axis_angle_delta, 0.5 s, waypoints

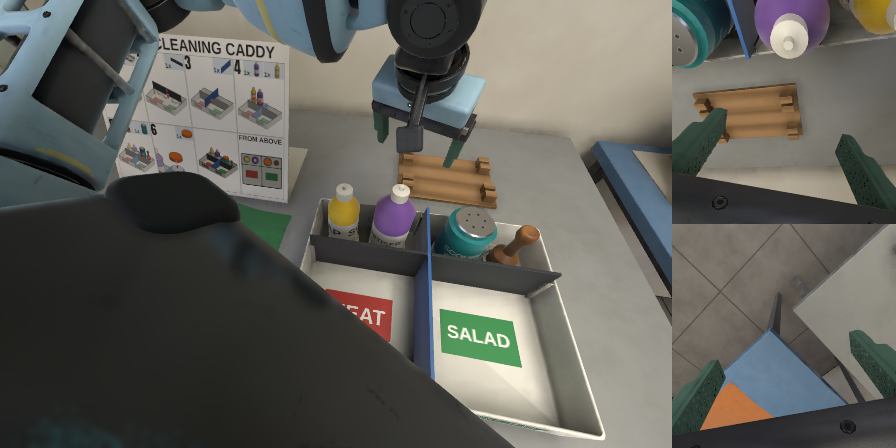R 407 -433 1086, 0 0 -100, 0 100 0, 110. L 504 166 1025, 35 6 -94, -14 99 1, 96. Base. Head 40 54. Camera 178 47 1277, 44 38 -81, 65 -76 0

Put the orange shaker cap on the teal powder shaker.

right position: 0.0 0.0 0.1; rotation: -0.99 -0.12 -0.10 0.1
left position: -1.6 6.0 0.3; rotation: -0.21 0.19 0.96 1.9; gripper: 9.7
base: 0.0 0.0 0.0
